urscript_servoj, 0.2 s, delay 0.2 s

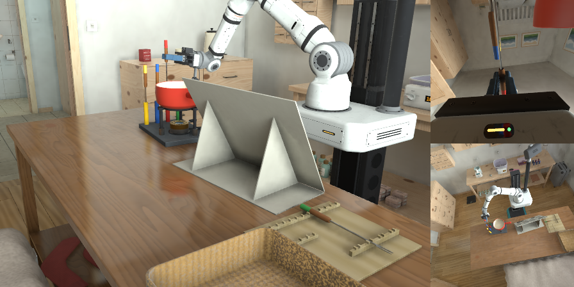R joints 78 49 98 100 93 33, 398 -527 279, 99 9 14, -9 100 0, 12. Torso joints 513. Base. Camera 1126 914 449, -53 -79 -31, -83 55 1
servoj([1.3572, 0.8548, 1.7116, 1.7515, 1.6263, 0.5723])
rq_move(228)
set_torso([0.513])
set_base([0.000, 0.000, 0.0000])

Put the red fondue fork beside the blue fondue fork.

servoj([1.3573, 0.8652, 1.7082, 1.7506, 1.6273, 0.5648])
rq_move(255)
set_base([0.000, 0.000, -0.0001])
